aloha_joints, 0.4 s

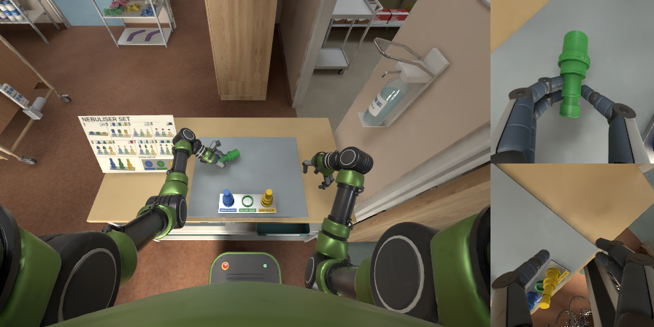R joints 20 -4 118 35 -94 125, 453 -288 993, 0 0 -100, -72 -70 0, 70, tips 0 -44 145, 12 43 147, -12 43 147. L joints 4 23 59 46 -105 20, 607 112 884, 31 -47 -82, -83 -56 1, 20, tips 0 19 144, 12 -19 146, -12 -18 146. Torso joints 742. Base. Head 0 60. Camera 101 0 1731, 50 0 -87, 0 -100 0
[0.072, 0.400, 1.031, 0.807, -1.828, 0.348, 0.16, 0.000, 0.019, 0.144, 0.012, -0.019, 0.146, -0.012, -0.018, 0.146, 0.349, -0.064, 2.068, 0.617, -1.634, 2.182, 0.55, 0.000, -0.044, 0.145, 0.012, 0.043, 0.147, -0.012, 0.043, 0.147, 0.742, 0.000, 0.000, 0.000, 0.000, 1.050]

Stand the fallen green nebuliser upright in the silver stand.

[0.041, 0.391, 1.132, 0.853, -1.885, 0.644, 0.04, 0.000, 0.005, 0.139, 0.012, -0.006, 0.141, -0.012, -0.007, 0.142, 0.349, -0.065, 2.068, 0.617, -1.634, 2.182, 0.55, 0.000, -0.044, 0.145, 0.012, 0.043, 0.147, -0.012, 0.043, 0.147, 0.742, 0.000, 0.000, 0.000, -0.002, 1.050]
